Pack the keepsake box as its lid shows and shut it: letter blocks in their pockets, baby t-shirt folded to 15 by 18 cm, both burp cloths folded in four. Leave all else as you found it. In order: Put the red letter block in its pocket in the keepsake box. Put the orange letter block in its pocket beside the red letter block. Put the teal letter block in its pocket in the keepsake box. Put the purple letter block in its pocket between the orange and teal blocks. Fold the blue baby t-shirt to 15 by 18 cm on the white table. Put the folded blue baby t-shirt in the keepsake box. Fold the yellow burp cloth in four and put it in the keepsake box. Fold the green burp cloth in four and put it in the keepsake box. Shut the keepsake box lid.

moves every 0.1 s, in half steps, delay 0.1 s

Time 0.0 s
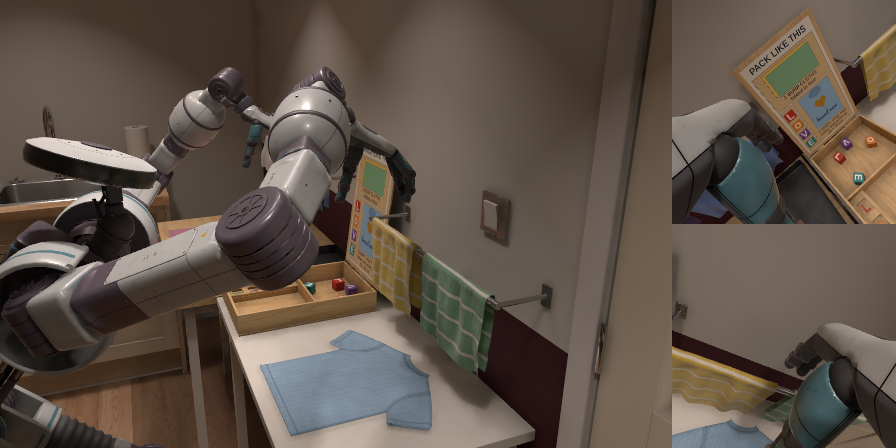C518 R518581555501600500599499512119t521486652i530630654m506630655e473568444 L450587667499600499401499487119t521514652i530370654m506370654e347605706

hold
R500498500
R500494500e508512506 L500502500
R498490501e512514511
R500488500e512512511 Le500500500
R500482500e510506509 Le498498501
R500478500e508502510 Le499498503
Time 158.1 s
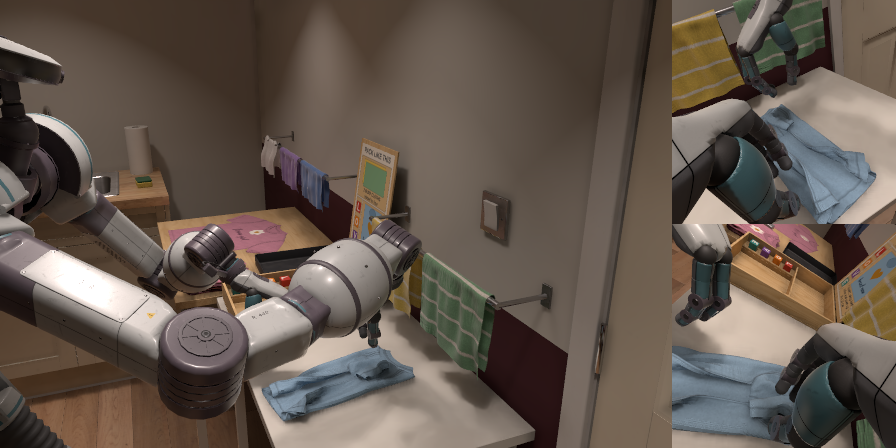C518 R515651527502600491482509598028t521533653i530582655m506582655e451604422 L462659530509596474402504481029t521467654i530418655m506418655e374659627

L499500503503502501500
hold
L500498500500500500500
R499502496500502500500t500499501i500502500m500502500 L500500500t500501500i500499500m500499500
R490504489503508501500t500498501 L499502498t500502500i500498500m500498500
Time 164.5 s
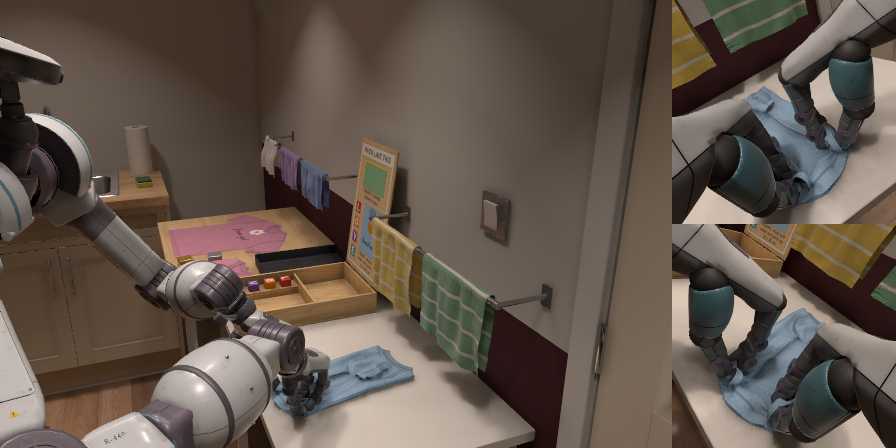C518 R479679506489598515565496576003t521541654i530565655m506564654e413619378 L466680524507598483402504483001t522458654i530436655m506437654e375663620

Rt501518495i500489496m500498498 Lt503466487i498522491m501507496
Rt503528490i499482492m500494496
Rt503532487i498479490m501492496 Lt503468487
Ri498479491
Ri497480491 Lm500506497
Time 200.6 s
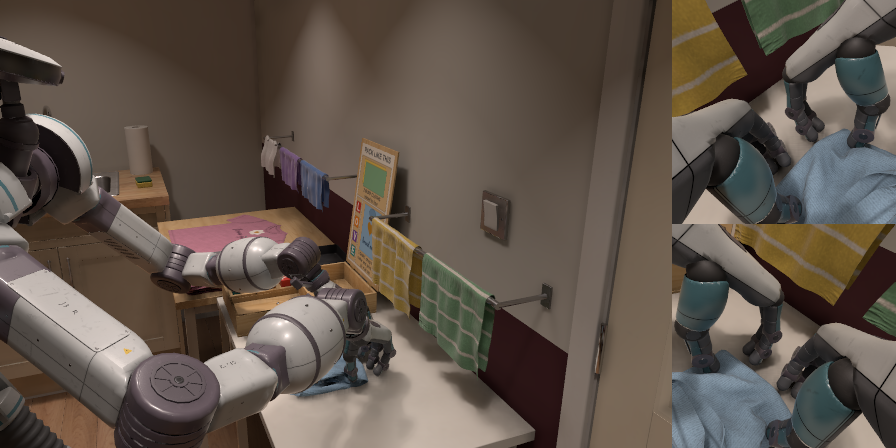C518 R512678535489598514578500563040t521528653i530588655m505588655e441615410 L503679555500598481400500502039t521472654i530412655m506412655e383655628

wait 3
Rt500499500
Rt500499499
hold
R500506500
R500506500501500502500 L500508500499500503500
R502506499500500506500t501500501 L500508500499498504500
R503508501498500507500 L502508499498498505500t500502500
R503506501498500505500 L502508499498500505500
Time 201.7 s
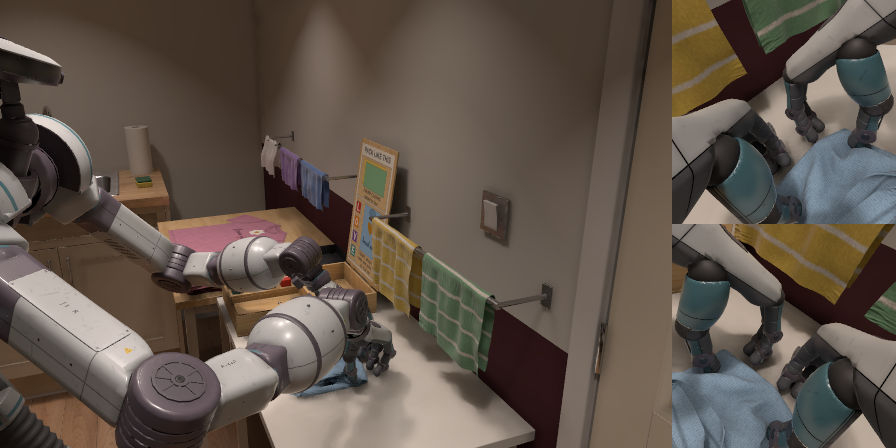C518 R512679535488598514578501563040t521527652i530588655m505588655e442615411 L503680555499598481400499502040t521472653i530412655m506412655e384654627

R500506500 L500506500
hold
hold
Rt500502500i500496500m500498500 Lt500498500i500503500m500503500
R497508499t500504500i500494500m500495500 L498506501t500496500i500505500m500505500
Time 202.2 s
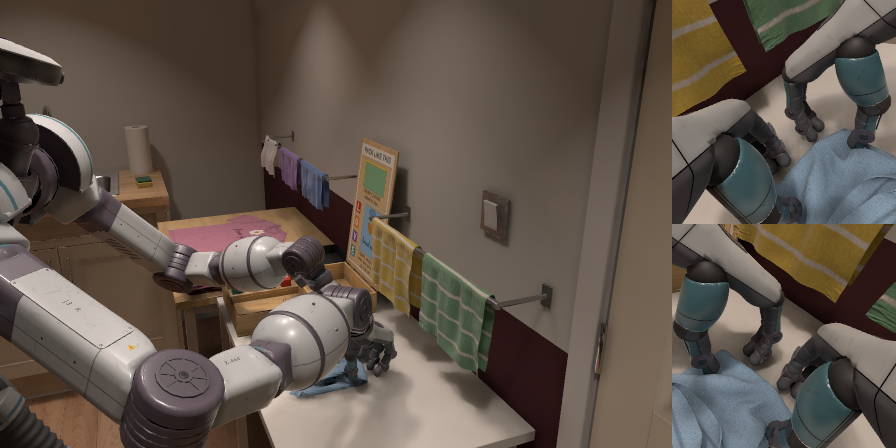C518 R512679535485598513577504563040t522527653i530588655m506588654e443614412 L503680555496598480400496502040t521472653i530412655m506412655e385654627

R495508498t500504500i500494500 L496506499t500496500i500505500m500505500
R494506496t500504500i500494500m500496500 L494504500t500496500i500505500m500505500
R494506496t500504500i500494500m500496500 L494504500t500496500i500505500m500505500
R497508497t500503500i500494500m500495500 L496506499t500496500i500505500m500505500
R495508498t500503500i500494499 L496506499t500496500i500506500m500505500
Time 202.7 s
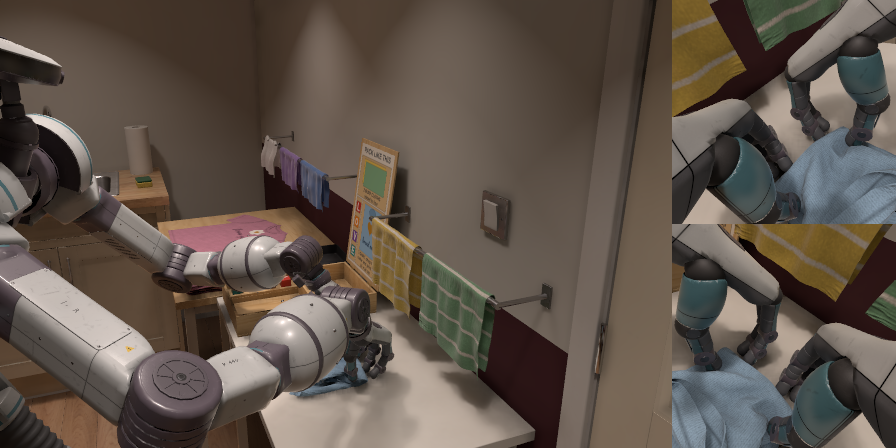C518 R511679534485598513578504563028t522532653i530579655m506582654e442614411 L502680555496598480400496502028t522468653i529419655m506419655e384654627

R494506496t500504500i500494499m500496500 L494506500t500496500i500506500m500505500
R494506496i500495500m500495500 L494506500t500496500i500506500m500505500
R497508497t500503500i500496500 L496506499t500496500i500506500m500505500
R497508497t500503500i500495500m500495500 L496506499t500496501i500507500m500505500
R494506496t500503500i500494499m500495500 L496506499t500496500i500507499m500506499
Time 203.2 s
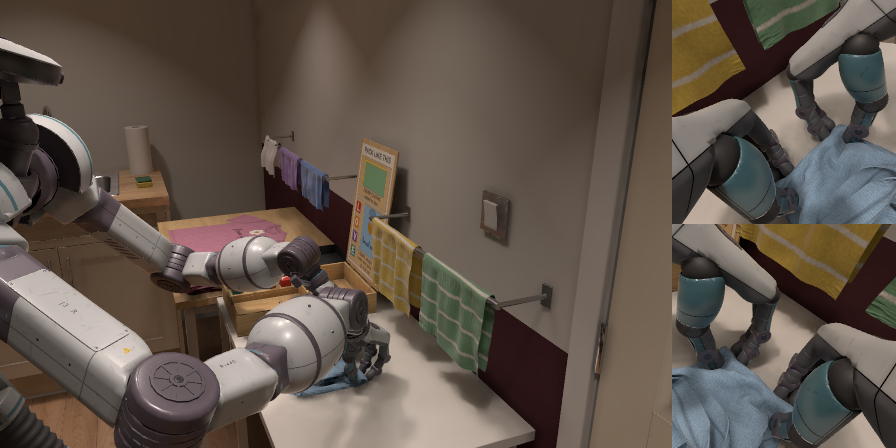C518 R510679534484598513578504563015t522538653i530572655m506574654e441615410 L501680555496598480400496502014t521462653i529428655m506427655e383654628

R494506496t500503500m500495500 L494506500t500495500i500508499m500506499
R496508495t500503501i500494500m500495500 Lt500494500i500508499m500506500
R497508497t499503500i500495500m500495500 L496508501i500507499m500505500
Rt499504500i500493499m500495500 L496506501t499498500i500505499m500506500
R499508498t499505500i500493499m500494500 Lt500494498i500506498m500503498
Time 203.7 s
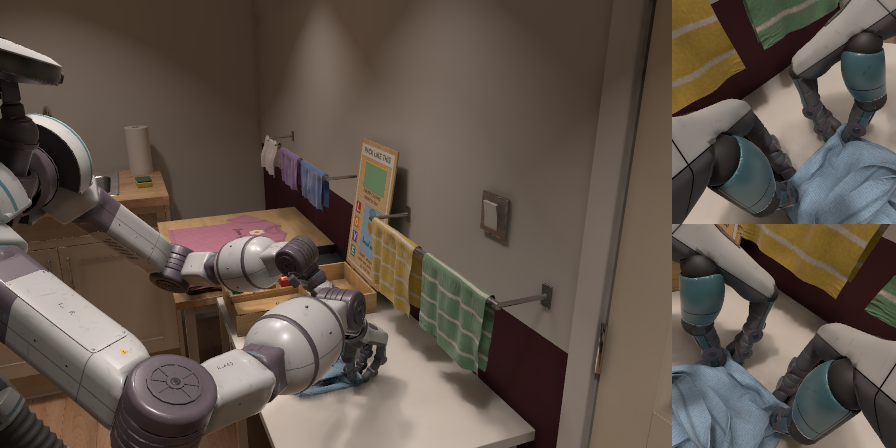C518 R509679533485598513578504563005t522542653i530567656m506567655e441615409 L499680555496598480400496502004t522457654i530434656m506433656e382655628

Ri500497499m500494499 L500508500t501483495i499514495m500506497
Rt500509498i499491497m501496498 Lt502473491i499520492m501509495
R499508498t501520493i498483494m501492496 Lt503468487i499523490m501511494
Rt503530488i498477490m501489494 Lt502469488
R501506497i498477490
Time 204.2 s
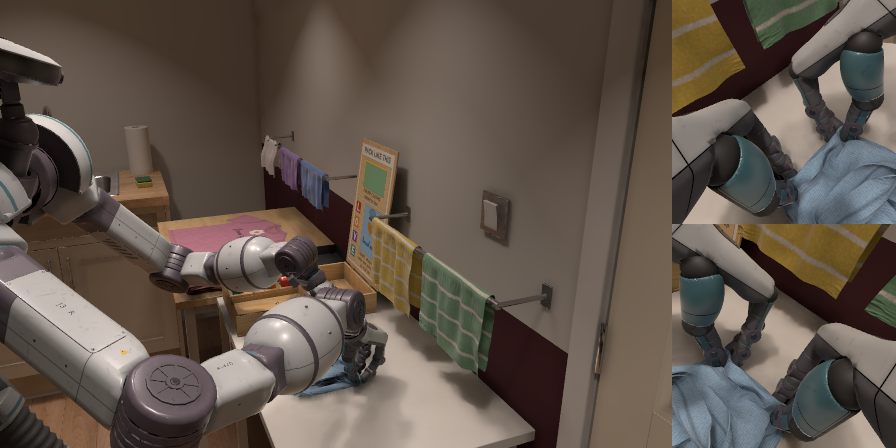C518 R509679533484598513578504563000t522544653i530565656m506564655e441615409 L499680555496598480400496502000t522456654i529435655m506435655e382655628

Rt503529488i499477490 L501506502
hold
hold
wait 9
R499496498499502503500 L498496501501500502500
R496484499 L497484499
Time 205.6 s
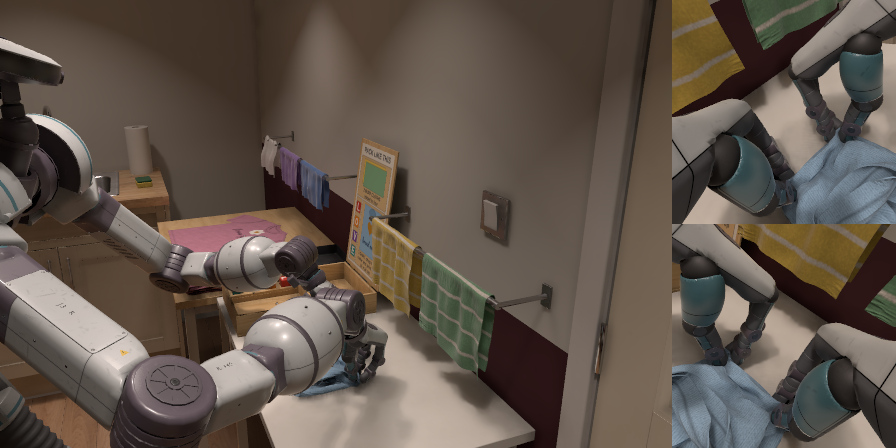C518 R509679533484598513578504563000t522545653i529564655m505562654e441615408 L499680555496598480400496502000t521456654i527435655m506435654e382655628

R493470498 L495470498
R490460497 L490460495
R488454496499500498500 L487454494
R485456494 L485456494502500499500
R485458493 L483458495
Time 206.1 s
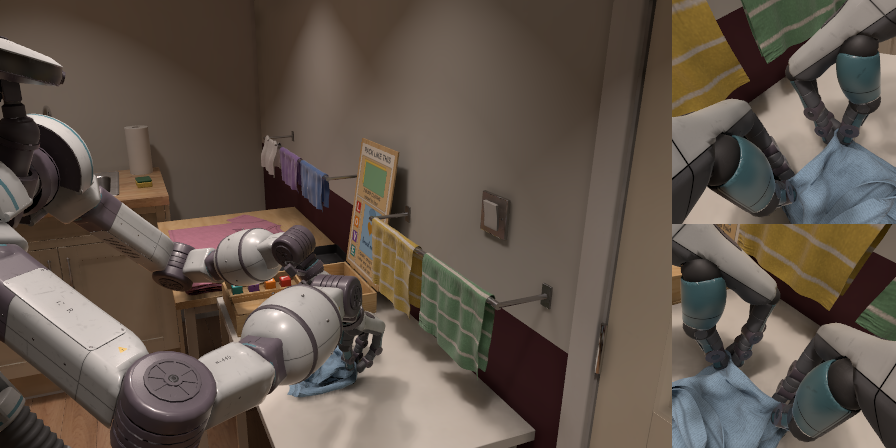C518 R507672533484598513578504562000t522545653i529564655m505562654e441612406 L498673554495598480400496502000t521456654i527435655m506436654e384653629

R485456494500498500500e500476483 L483458493
R483456493501498497500e500476481 L483456493499500498500
R480458492e495480480 L481456494501500496500
R478462491501500497500e493484481 L477460493
R478458493501498496500 L476458491501500497500
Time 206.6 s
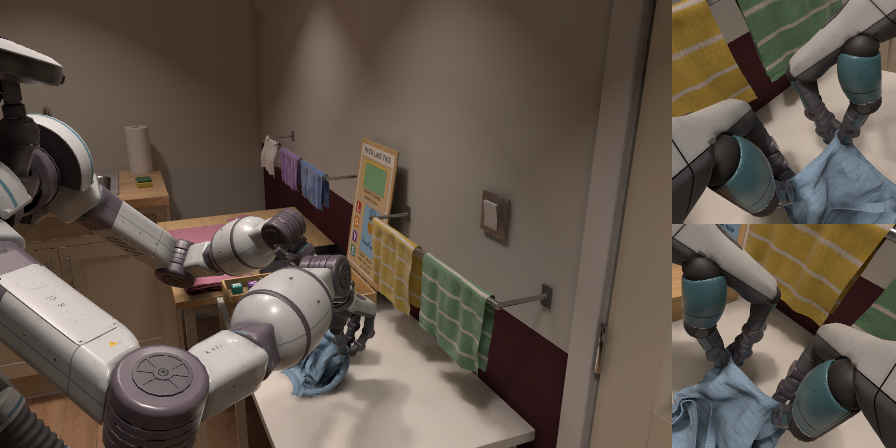C518 R502660531486598513578503563000t522545653i529564655m505562654e440607402 L493660552498598481400498501000t521456654i527435655m506436654e385651630

R478462491501498496500 L476462491501498497500
R478460491 L478462491503498497500
R478460491501500497500 L476462491501500497500
R476460491501498497500 L476460491501500497500
R477462493501498497500 L477460493501500497500
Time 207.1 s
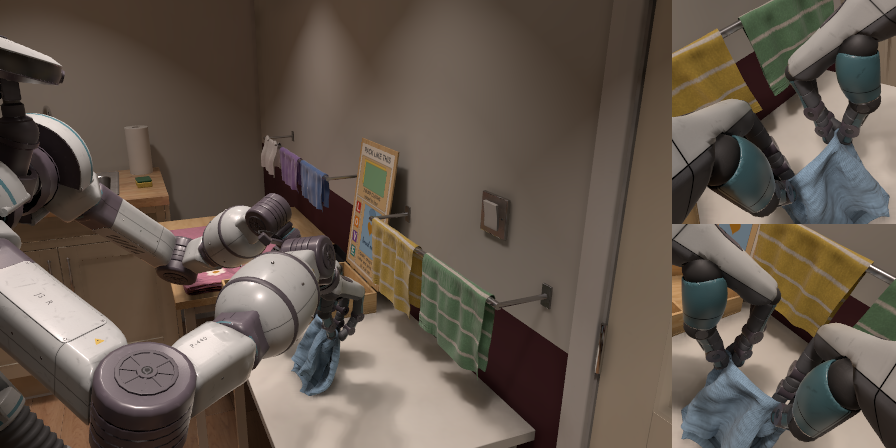C518 R497648529490598515578499563000t522545653i529564655m505562654e438603396 L487649550501598482400501500000t520456654i527435655m506436654e386650631

R478460493 L478460493501500497500
R480460492 L478460493
R480458492500500500500e499476485 L478458493
R481458494 L481458494e520484504
R483458495 L483458495
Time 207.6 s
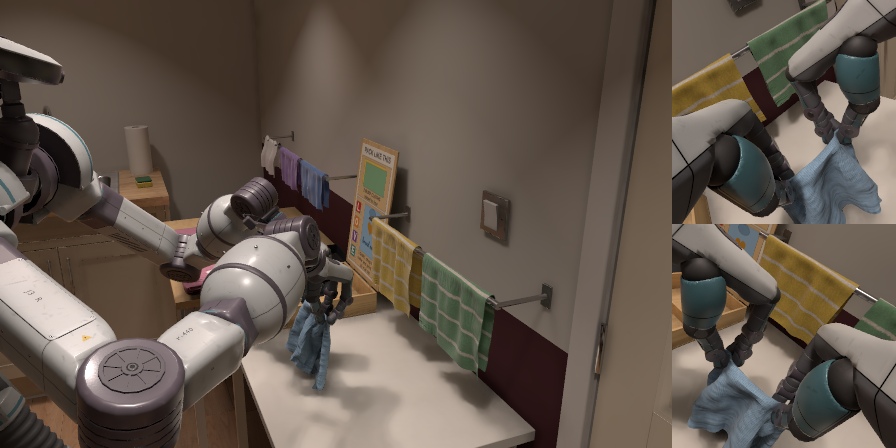C518 R491639527491598515577497564000t522545653i529564655m505562654e437599392 L482640548503598483400503500000t520456654i527435655m506436654e389648631

R487456498 L485456499
R490454501 L488456502
R491454505 L491454505
R494456506 L494454506
R498460505 L496460506
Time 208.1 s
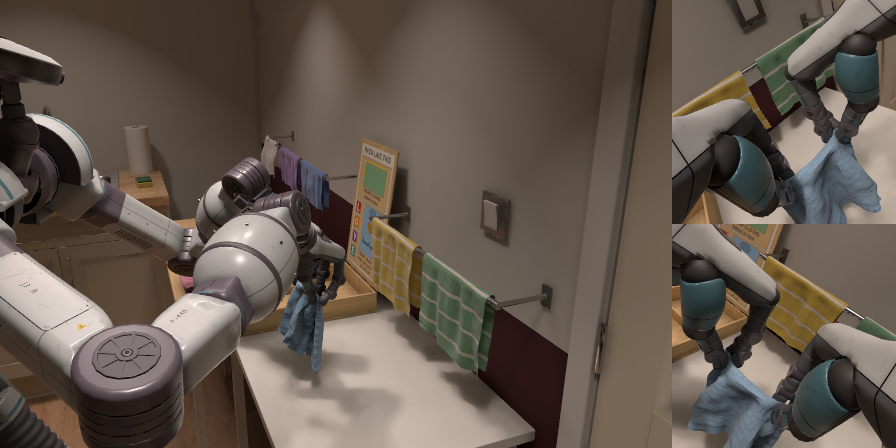C518 R487626526491598515577497564000t522545653i529564655m505562654e438593392 L477627548503598483400503500000t520456654i527435655m506436654e394643632

R498466505 L498466505
R499474504 L499474504
R499482504e505486502 L499482504
L501490502
R500496500
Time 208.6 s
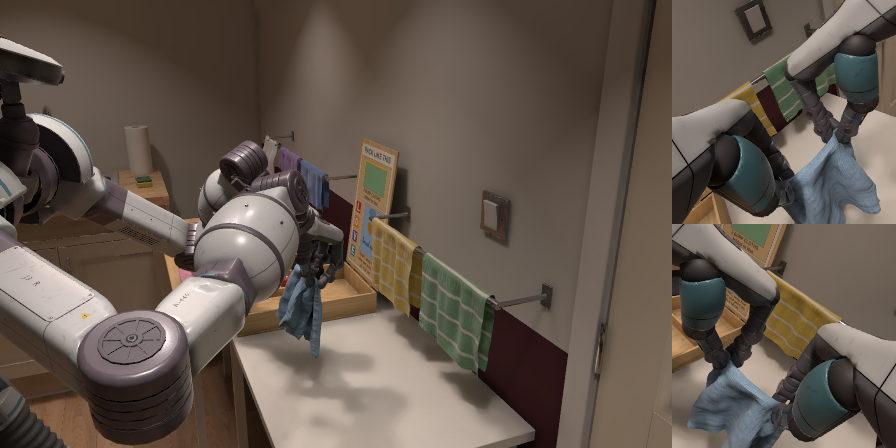C518 R487618528491598515577497564000t522545653i529564655m505562654e440590393 L477619549503598483400503500000t520456654i527435655m506436654e398640632

hold
hold
R500500500
hold
hold
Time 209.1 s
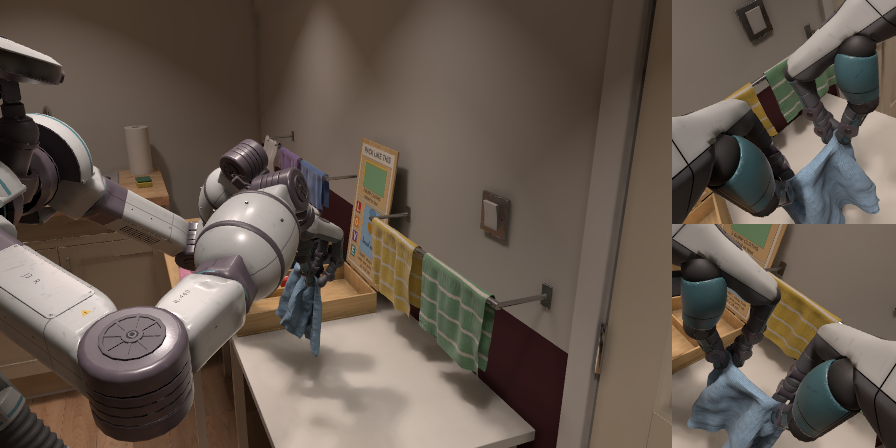C518 R487617528491598515577497564000t522545653i529564655m505562654e441589393 L477618549503598483400503500000t520456654i526435655m506436654e399640631

hold
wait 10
B497503500
B489509500
B479517500
B469524500
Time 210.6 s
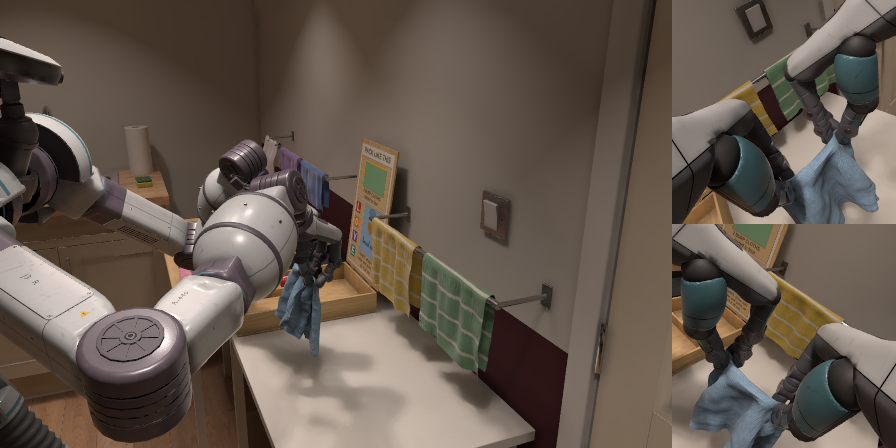C518 R485618529490598515577498564000t522545653i529564655m505562654e439589395 L475619551502599483400502500000t520456654i526435655m506436654e397640633

B462529501
L491496505 B459532501
B458532500
B461531500
B466527500
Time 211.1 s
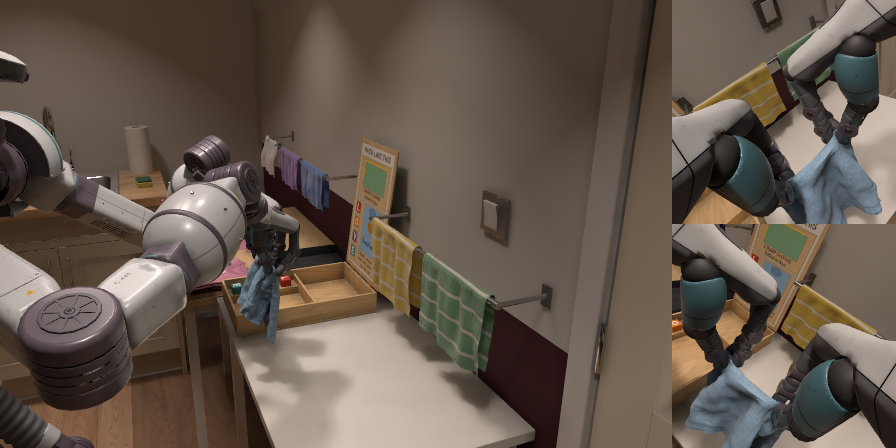C518 R461617543491598515577497564000t522545653i529564655m505562654e418589407 L451618565503598483400503500000t520456654i526435655m506436654e376640645

B474521500
B483513500
hold
hold
hold
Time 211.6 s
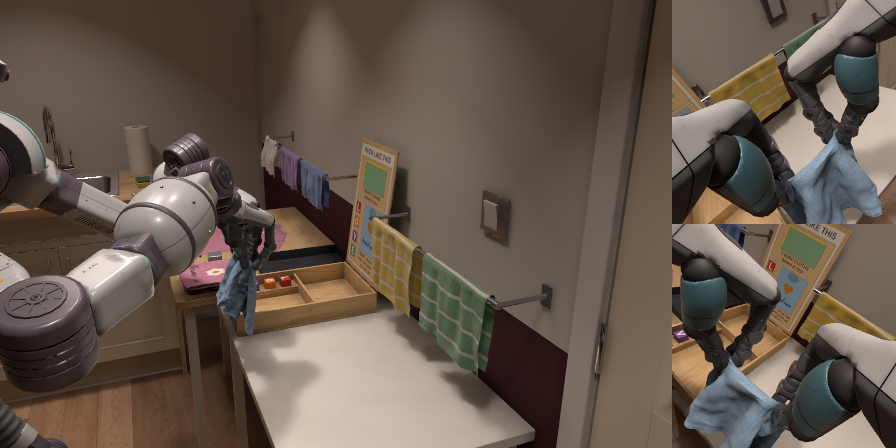C518 R450617550491599515577497564000t522545653i529564655m505562654e405589415 L440618572503598482400503500000t520456654i526435655m506436654e362640653

hold
hold
hold
hold
hold
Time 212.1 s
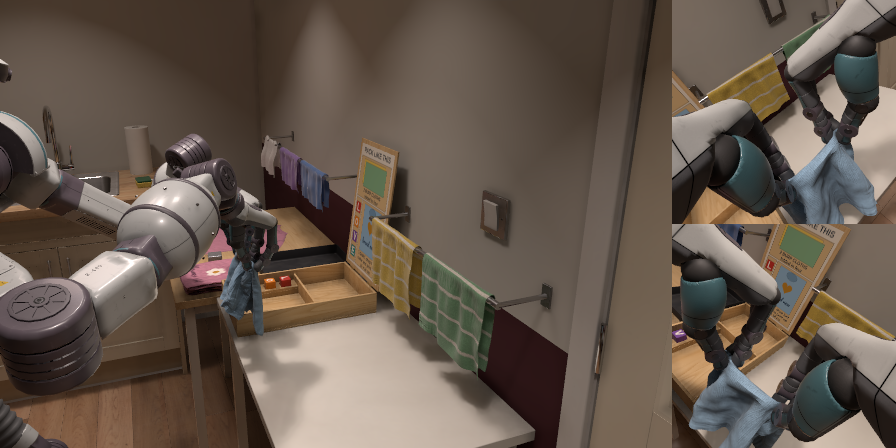C518 R451617550491598515577497564000t522545653i529564655m505562654e405589415 L441618571503598483400503500000t520456654i526435655m506436654e363640653

hold
hold
hold
hold
R506498513 L506498513
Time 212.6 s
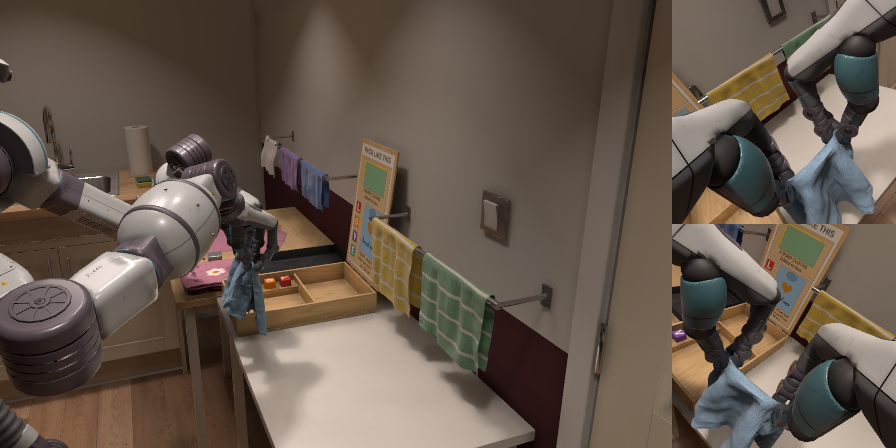C518 R451617550491598515577497564000t522545653i529564655m505562654e405589415 L441618571503598483400503500000t520456654i526435655m506436654e363640653

R518498528501500497500 L516498528501500497500
R527498546502500495500 L527496546502500495500
R532496555502500493500 L532496557502500493500
R533494558502500493500 L534494560502500493500
R533494558502500493500 L533494558502500493500
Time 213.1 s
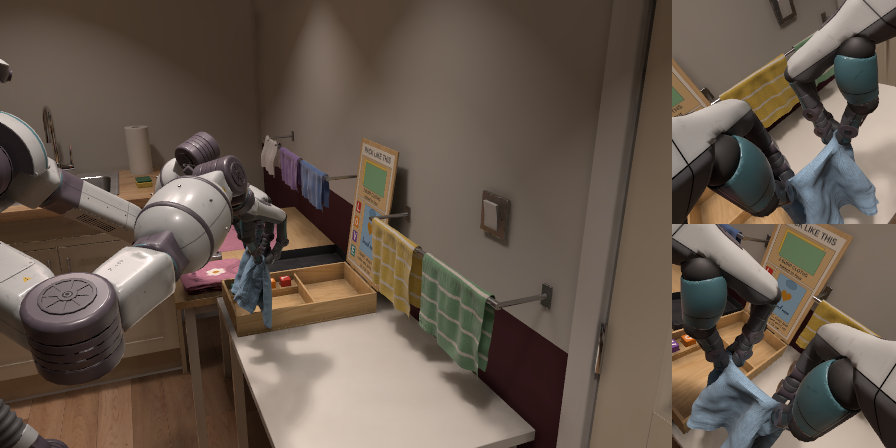C518 R456617558493598516577495564000t522545653i529564655m505562654e410590423 L446618579506599484400506500000t520456654i526435655m506436654e360638658

R533494558502500493500e527498552 L533492558502500493500
R535494558504500492500e526496550 L533494558502500493500
R535494558504500492500 L533494558502500493500
R534498556502500493500 L533496558502500495500
R535492558502500493500 L533492558502500493500
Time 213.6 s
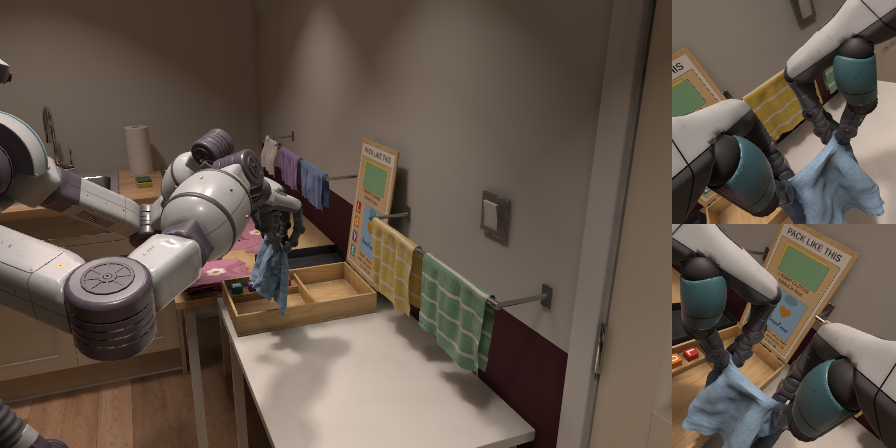C518 R466615575499598518576489564000t522545653i529564655m505562654e417590437 L456616596511598486401512501000t520456654i526435655m506436654e355635664

R533496558502500493500 L533494558502500493500
R533496558504500492500 L533496558502498493500
R534496556504500492500 L533494558502498493500
R536498555504500492500e514496552 L535496558502500493500
R536500555504500492500 L536500555502500493500
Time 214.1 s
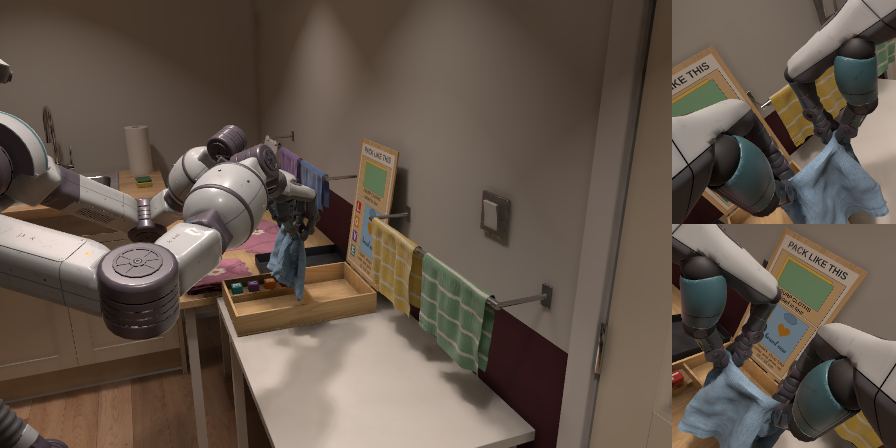C518 R475614591505598520575483564000t522545653i529564655m505562654e422591452 L465614612517598487401517500000t520456654i526435655m506436654e352632669

R538502555503500490500 L536502555503500490500
R538506555504500488500 L536504555504500488500
R538508555506502485500 L536504555506500487500
R537508553506502485500 L538506555506500485500
R539512552506500485500e503508545 L539508552506500485500
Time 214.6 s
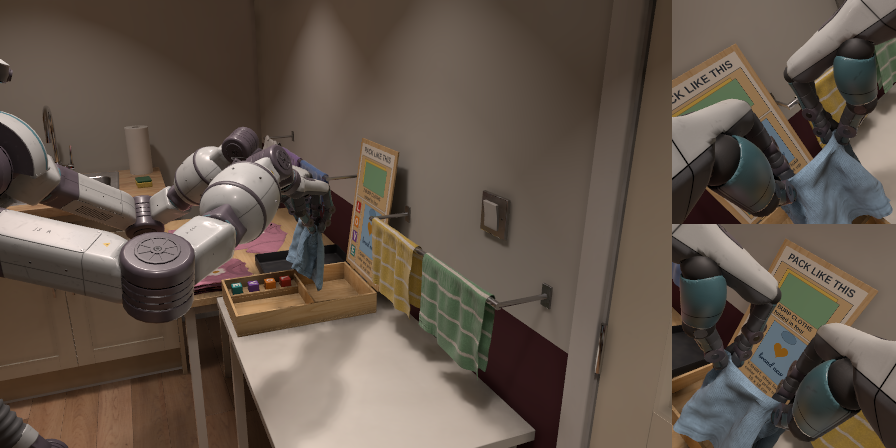C518 R485614606514596523573474563000t522545653i529564655m505562654e425591466 L475615626525596491403525502000t521455654i526435655m506436654e349631672

R540514549506500485500 L539510552506500485500
R542516547507500483500 L540514549505498483500
R541522545507500483500 L542520547505498483500
R544528540506500487500 L544526540506500487500
R545532533503500490500 L544530535505500490500
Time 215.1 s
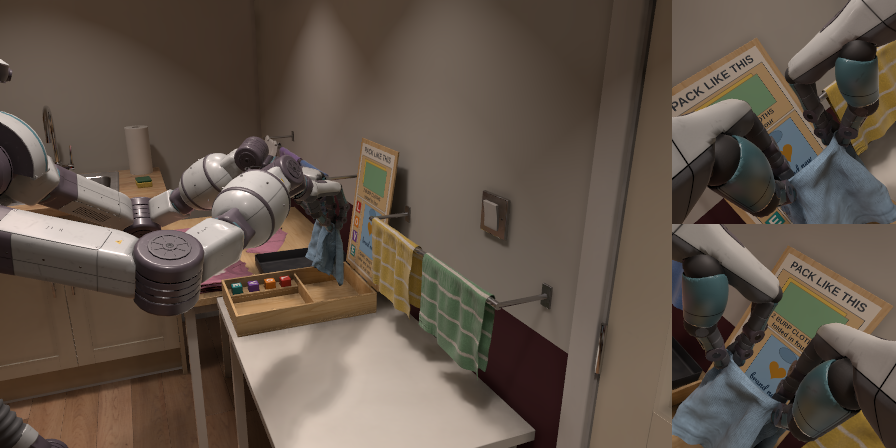C518 R495617618525593527569463562000t522545653i529564655m505562654e425595478 L486618638536593494407537502000t520455654i526435655m506436654e346632673

R542536523502500493500 L540534524502500493500
R534538513502500493500e497514522 L533536516502500493500
R525532506e496512512 L526528508
R518522502503502497500e496510508 L518518502
R511510500e497506503 L509506501501500497500
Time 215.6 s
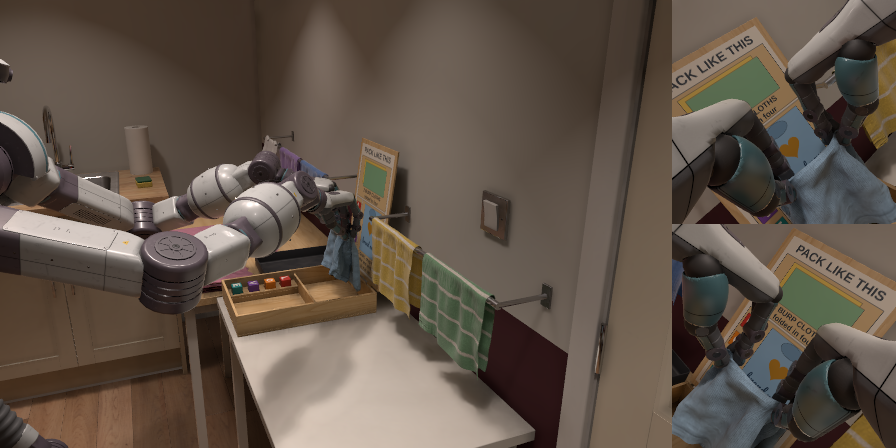C518 R506626624530591529567458561000t522545653i529564655m505562654e424598486 L496627645542591496409542504000t520455654i526435655m506436654e347634670

Re500504500
hold
hold
hold
hold
hold
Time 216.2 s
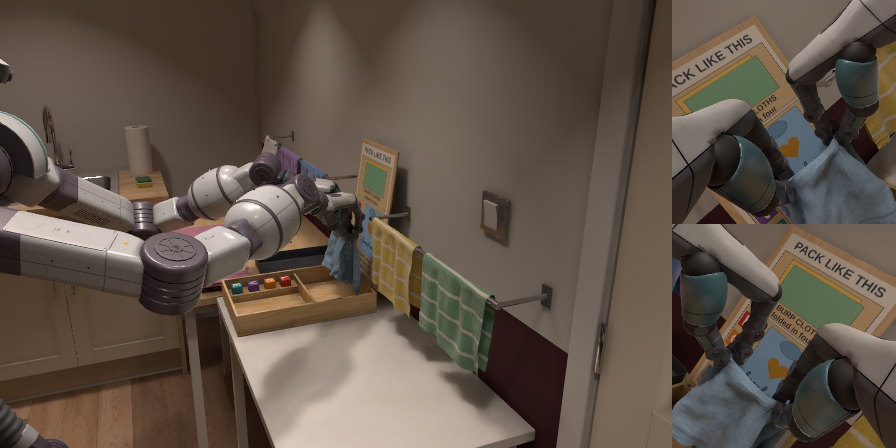C518 R507627624531590530567457560000t522545653i529564655m505562654e424599487 L497627645543590497410543504000t520455654i526435655m506436654e348635670

hold
hold
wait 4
R497508499 L498508501
R497516499 L497518499
R497528497 L497528497
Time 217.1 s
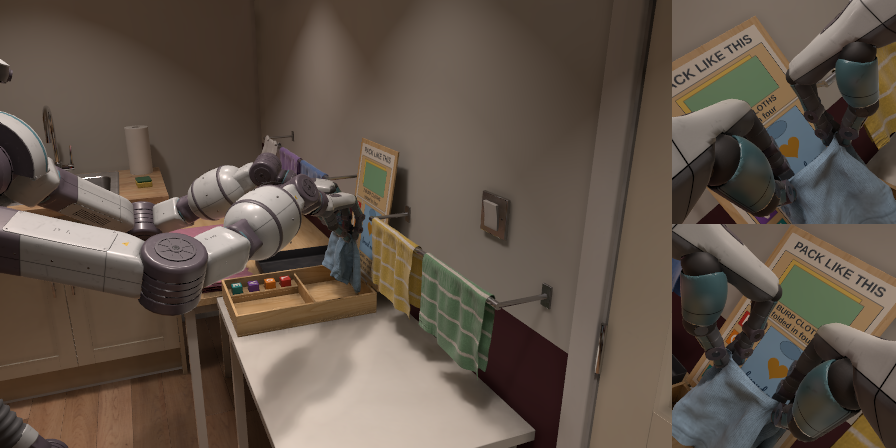C518 R507627624531590530567457560000t522545653i529564655m505562654e424599487 L497627645543590497410543504000t520455654i526435655m506436654e348635670

R496532495 L496532495
R494538494 L494536496
R492534496 L494534496
R490534495 L490534495
R490534495 L487536494
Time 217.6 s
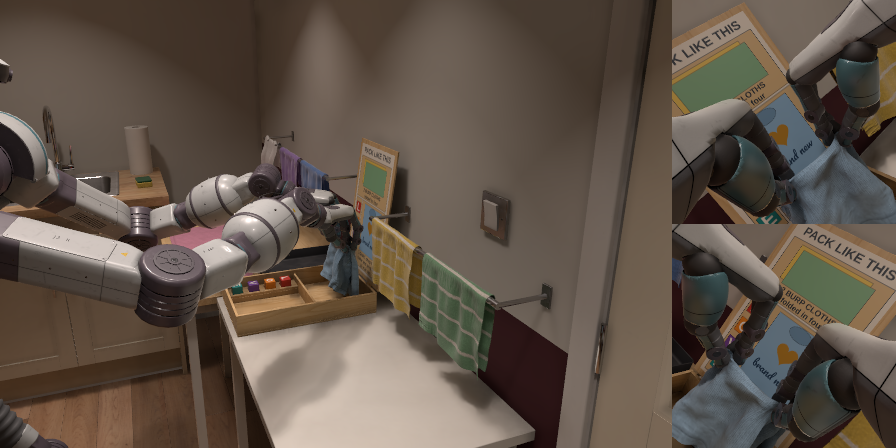C518 R505636623531590530567457560000t522545653i529564655m505562654e422605486 L496636644543590497410543504000t520455654i526435655m506436654e344639669

R487534494 L485534494
R485532493 L485532494
R482532491e494516487 L483530493
R480530492 L480532492
R478528493 L478528493
